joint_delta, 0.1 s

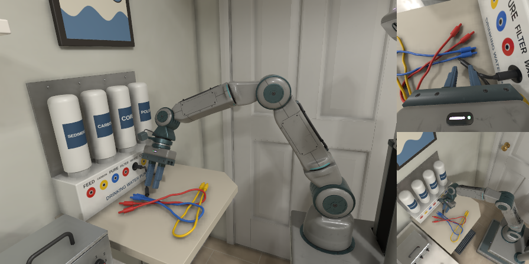R joints -2 24 5 86 29 62 -80, 616 154 35, 13 47 -87, 96 -27 0, 26. Torso joints 251. Base. Camera 214 769 424, 33 -90 -29, -94 -33 -6

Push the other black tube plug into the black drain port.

R457496475481433510584501 B500500500
